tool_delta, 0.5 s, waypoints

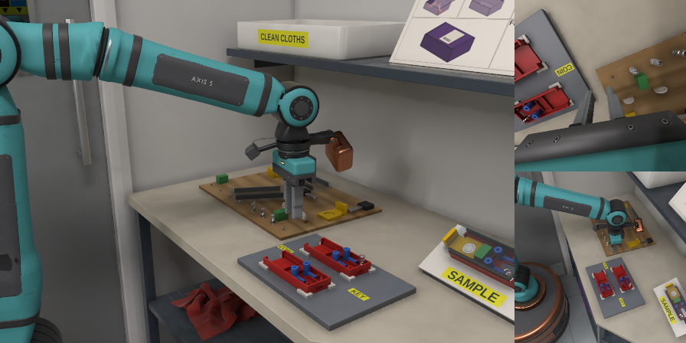R 69 418 1024, 1 100 -1, -37 1 93, 23. Camera 482, -1 31 95, 100 2 0

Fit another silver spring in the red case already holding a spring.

R517571509499500476500
